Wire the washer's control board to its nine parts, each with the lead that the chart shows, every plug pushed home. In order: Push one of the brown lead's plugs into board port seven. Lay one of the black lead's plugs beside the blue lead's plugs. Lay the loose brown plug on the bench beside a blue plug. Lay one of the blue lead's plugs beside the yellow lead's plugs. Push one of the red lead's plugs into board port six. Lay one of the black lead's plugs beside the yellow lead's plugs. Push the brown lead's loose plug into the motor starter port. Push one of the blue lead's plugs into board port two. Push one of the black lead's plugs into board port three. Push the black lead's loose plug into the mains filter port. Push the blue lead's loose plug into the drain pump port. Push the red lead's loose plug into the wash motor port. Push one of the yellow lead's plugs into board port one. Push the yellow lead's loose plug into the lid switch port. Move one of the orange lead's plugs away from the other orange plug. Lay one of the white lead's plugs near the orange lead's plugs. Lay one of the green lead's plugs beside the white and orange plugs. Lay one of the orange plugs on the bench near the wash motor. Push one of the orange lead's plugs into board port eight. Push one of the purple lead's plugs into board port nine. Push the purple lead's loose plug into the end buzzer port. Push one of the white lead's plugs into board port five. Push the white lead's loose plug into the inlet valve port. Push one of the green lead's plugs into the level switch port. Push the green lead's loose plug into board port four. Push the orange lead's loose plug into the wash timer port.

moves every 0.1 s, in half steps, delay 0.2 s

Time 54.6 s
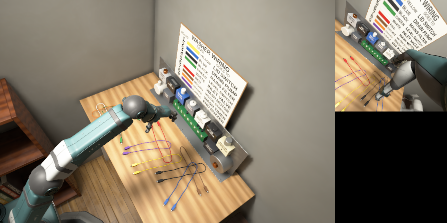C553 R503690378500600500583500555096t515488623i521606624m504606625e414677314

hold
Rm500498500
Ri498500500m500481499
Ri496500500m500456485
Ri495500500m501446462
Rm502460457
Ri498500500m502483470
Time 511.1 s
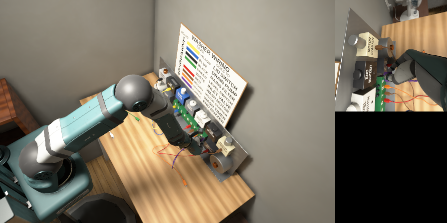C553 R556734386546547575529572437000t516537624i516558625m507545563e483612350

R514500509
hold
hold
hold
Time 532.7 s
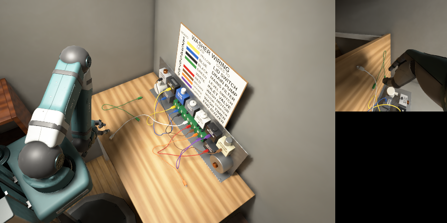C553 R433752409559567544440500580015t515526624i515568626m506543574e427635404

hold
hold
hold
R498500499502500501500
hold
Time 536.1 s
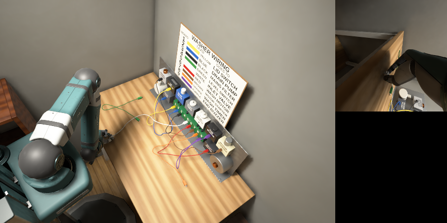C553 R437778412561567543443500582001t515534624i516556625m506543572e430660406

Rm500500497
hold
Rm500500497
hold
R499498502497500501500m500500497
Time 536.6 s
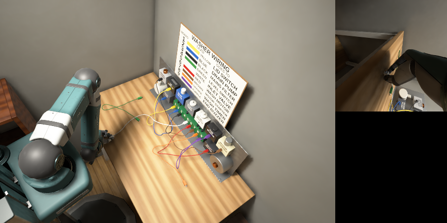C553 R437778412561567543443500582001t515534624i516556625m507544566e430660406

R494494508493504510500
R489490515488510521500
R482486525480518533500t502515495m500501499
R477482531472526540500
R475482539468532545500
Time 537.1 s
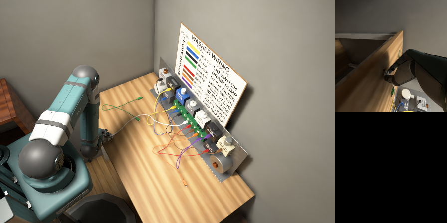C553 R435777413556575535447500585001t515534624i516556625m507544564e429651406

R477484544466536544500
R480486548466540539500
R481490551465542537500
R481494555464544534500
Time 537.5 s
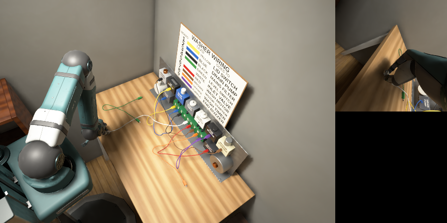C553 R430775420537592509465505593001t516534624i516556625m507545563e426636404

R482498558464546530500
R487504560467544524500
R491506562472540518500
R493508552479532512500
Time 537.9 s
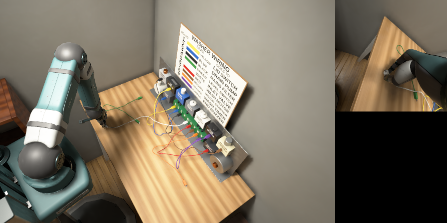C553 R426774430511597478492523597001t516535624i516556625m507545563e424628402

R494508537483522508500
R498504519491512505500
Rt500511497i502489496
Rt500504499i501496499
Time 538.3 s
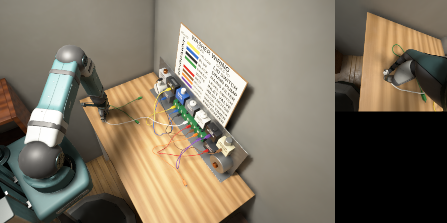C553 R423775440494592461512540591001t517535624i516556625m507545563e424633403

Rt500499500i500501500
Rt500497500i500503500
R500500500500500500500t500495500i499504500
Rt499494500i499507500m500500502
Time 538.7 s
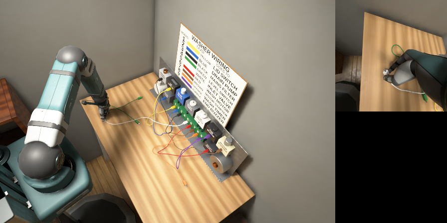C553 R423775441493591460513541590003t517533624i516558626m507545563e424633403

Rt499498500m500499507
Ri500503500m500499505
R500496500t499497500i500504500
R501480498503502499500m500499504
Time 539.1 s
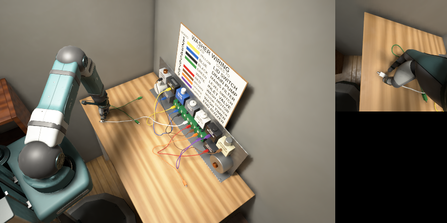C553 R423775441493591460513541590011t516529624i515565626m507544568e424633403

R502464496509504500500
R505458494524512500500
R509458491539520503500m499500502
R510462487545524503500
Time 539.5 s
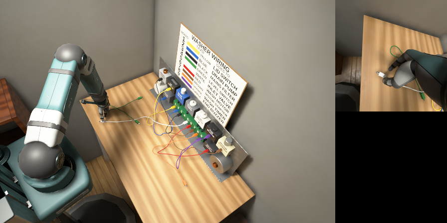C553 R423771441492592462514538591014t515526624i515568626m507543572e424629402

R509468486544524505500m500501502
R507476490535518505500
R505484494525512503500m500501501
R502492496514506502500
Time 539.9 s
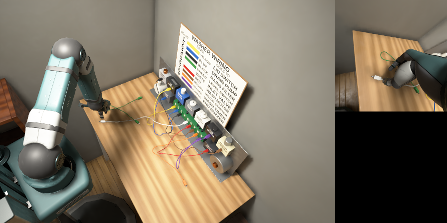C553 R425763440487599493529511595015t515525624i515568626m506543573e425622399

R501498498
hold
hold
hold
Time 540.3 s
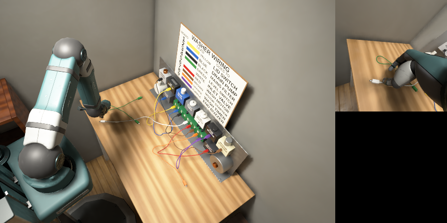C553 R426761439485599505534500594016t515525624i515568626m506543574e426622399

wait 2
R496506498498492495500
R491512496497482488500
R485520495498470481500
R482524496498464477500
R480530495496462476500
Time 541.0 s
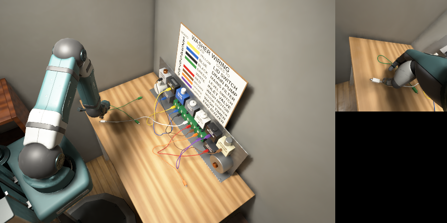C553 R425763439490599503525500597016t515525624i515568626m506543574e425624400

R483534494497466479500
R488540497498478486500
R495544497
R498538499
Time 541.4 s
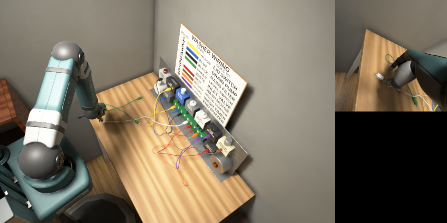C553 R422769438505600500502500600016t515525624i515568626m506544574e422628402

R500526500500500500500t500504500i500494500
R500514500
Rt500504500i500494499
Rt500504500i500494499
